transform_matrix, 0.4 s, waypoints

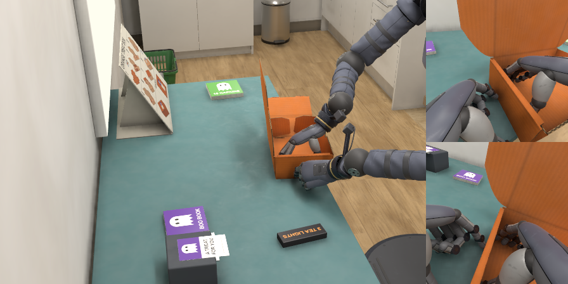R 530 86 20, 11 36 -93, 99 -12 8, 77, tips 19 0 125, 24 93 126, 4 92 125, -13 96 121, -28 93 108. L 507 133 20, -13 -64 -76, -98 20 0, 56, tips 15 2 125, 19 -93 126, 6 -44 74, -10 -40 66, -21 -39 59. Base. Camera 875 1506 952, -5 -87 -50, -100 8 -4
right matrix: 0.082 0.990 0.114 0.530 0.926 -0.118 0.358 0.086 0.368 0.076 -0.927 0.020; gripper: 0.077; thumb: 0.019 0.000 0.125; index: 0.024 0.093 0.126; middle: 0.004 0.092 0.125; ring: -0.013 0.096 0.121; little: -0.028 0.093 0.108
left matrix: -0.150 -0.980 -0.132 0.507 -0.741 0.200 -0.641 0.133 0.654 0.001 -0.756 0.020; gripper: 0.056; thumb: 0.015 0.002 0.125; index: 0.019 -0.093 0.126; middle: 0.006 -0.044 0.074; ring: -0.010 -0.040 0.066; little: -0.021 -0.039 0.059
base: 0.000 0.000 0.000

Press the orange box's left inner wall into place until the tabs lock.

right matrix: 0.080 0.992 0.096 0.529 0.921 -0.111 0.374 0.082 0.382 0.058 -0.922 0.020; gripper: 0.062; thumb: 0.015 0.012 0.124; index: 0.021 0.088 0.126; middle: 0.004 0.090 0.125; ring: -0.014 0.092 0.122; little: -0.028 0.094 0.108
left matrix: -0.183 -0.976 -0.119 0.498 -0.750 0.216 -0.625 0.140 0.636 -0.025 -0.771 0.033; gripper: 0.057; index: 0.018 -0.097 0.125; ring: -0.010 -0.040 0.067; little: -0.021 -0.040 0.059
